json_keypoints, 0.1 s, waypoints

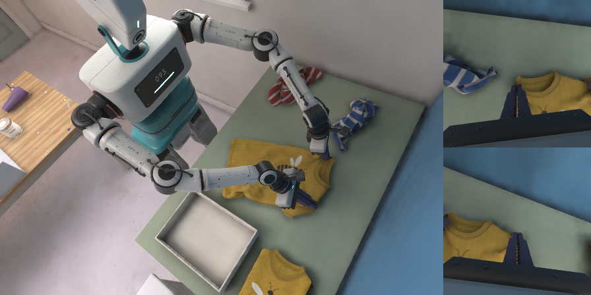R 714 -5 37, 59 19 -78, 30 -96 -1, 3. L 668 194 38, 23 8 -97, 30 -95 0, 4. Base. Camera 770 -321 1004, -43 30 -85, 80 57 -20
{"right": {"points": [642.8, -28.1, 130.8, 710.5, 5.6, 37.0, 717.4, -16.5, 36.9]}, "left": {"points": [639.5, 184.7, 154.7, 671.3, 182.3, 38.4, 664.1, 205.3, 38.5]}, "base": [0.0, 0.0, 0.000]}

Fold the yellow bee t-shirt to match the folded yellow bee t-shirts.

{"right": {"points": [652.9, -24.9, 123.5, 721.7, 7.5, 30.1, 727.8, -12.2, 30.0]}, "left": {"points": [648.8, 187.6, 146.0, 681.2, 186.8, 29.9, 674.9, 207.0, 30.0]}, "base": [-0.2, -0.1, 0.000]}
